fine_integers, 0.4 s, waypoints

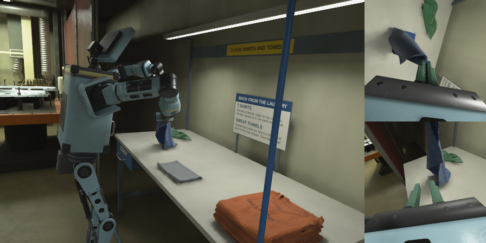R 434 -44 1074, 25 89 -37, 96 -27 0, 25. L 573 172 1233, 49 16 -86, 87 -5 49, 3. Base. Camera -291 -1533 1404, 50 84 -20, 86 -50 6
43403,-4399,107437,-17197,-12976,-11647,2510,57277,17233,123251,19966,19843,6935,289,0,0,0

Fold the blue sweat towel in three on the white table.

43464,-4720,104763,-16908,-13218,-11427,2510,53000,15952,119669,19421,20300,6593,0,1,3,0
